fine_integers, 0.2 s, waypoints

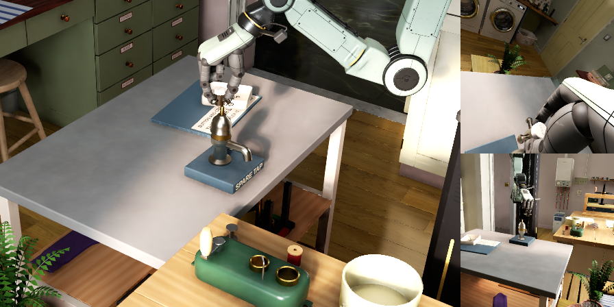R 414 333 225, 0 0 -100, 61 79 0, 9, tips 19 35 149, 21 72 150, 9 54 76, -14 51 68. Base. Camera -598 1517 1029, 54 -66 -52, -76 -65 5
41380,33308,22523,10210,29702,77,904,1930,3461,14878,2115,7192,15013,860,5358,7634,-1350,5084,6789,0,0,0

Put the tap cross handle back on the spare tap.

42638,31090,22023,10937,29469,10,0,2053,5051,14461,2361,5682,14528,857,5306,7645,-1348,5088,6781,-9,0,2
